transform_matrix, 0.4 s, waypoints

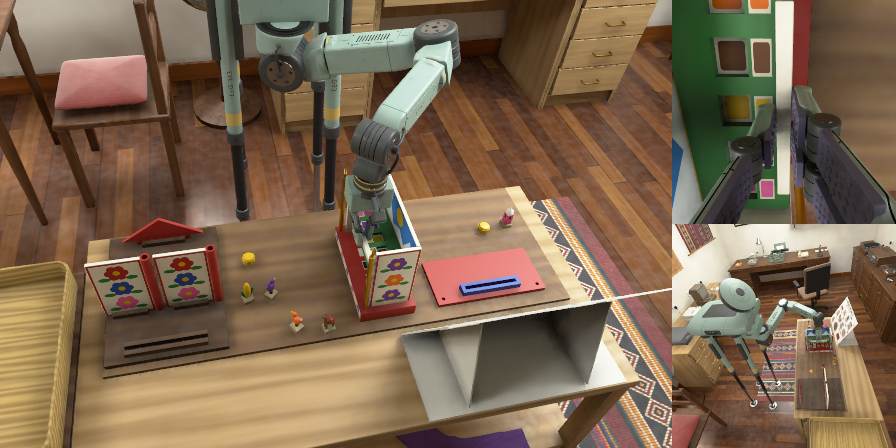R 663 118 888, -1 -1 -100, 6 -100 0, 9. Base. Camera 1439 -100 1782, -66 14 -74, 15 99 5
matrix: 0.998 0.065 -0.012 0.663 0.065 -0.998 -0.005 0.118 -0.013 0.004 -1.000 0.888; gripper: 0.009
base: 0.000 0.000 0.000

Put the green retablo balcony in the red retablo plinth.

matrix: 0.998 0.065 -0.012 0.663 0.065 -0.998 -0.005 0.118 -0.012 0.004 -1.000 0.890; gripper: 0.022
